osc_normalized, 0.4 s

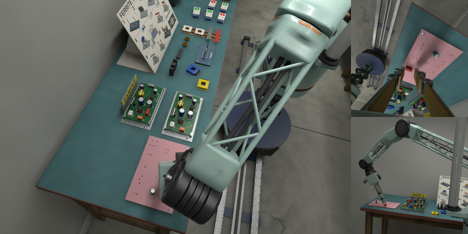R 437 775 61, 14 -44 -89, 95 32 -1, 36. Base. Camera 418 1045 772, 9 -54 -84, -96 -28 7

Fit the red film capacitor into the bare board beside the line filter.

[-0.015, -0.023, 0.023, 0.016, 0.013, 0.457, 0.59, 0.000, 0.000, 0.000]
